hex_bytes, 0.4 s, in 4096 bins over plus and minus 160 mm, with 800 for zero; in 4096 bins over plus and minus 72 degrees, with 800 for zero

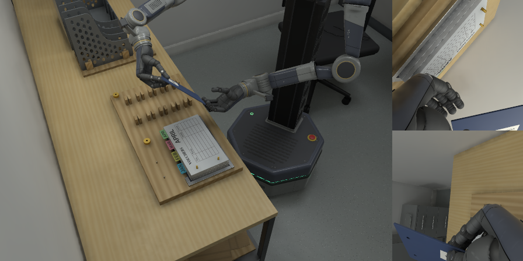R -125 768 886, 80 11 -59, -51 62 -59, 0, tips 15 38 124, 22 50 125, 5 51 123, -12 50 121, -27 50 109. L 22 912 955, -71 -65 -27, 49 -73 48, 31, tips 15 -24 125, 21 -70 125, 4 -70 125, -13 -71 122, -27 -72 109. Base. Camera 1843, -3 75 66, 100 3 0

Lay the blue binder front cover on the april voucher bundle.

8097FF7FA800800800FFF8008008008008008008008008008008008008008008007DD7348BE770809863AD0800800800800800800800800800800800800800800800800800800
